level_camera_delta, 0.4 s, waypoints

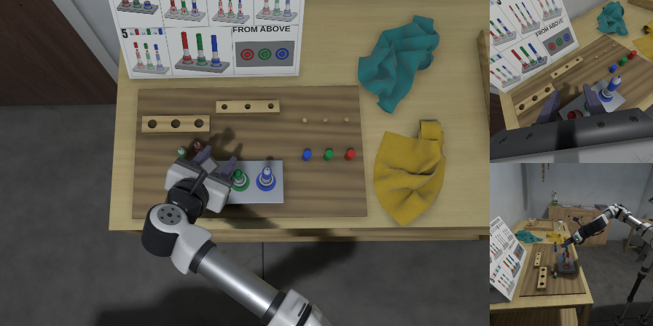R -70 826 201, 32 66 68, 91 -1 -42, 44. Base. Camera 1001, -2 97 23, 100 2 0

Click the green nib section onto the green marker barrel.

R388596529508511496500 B500500500
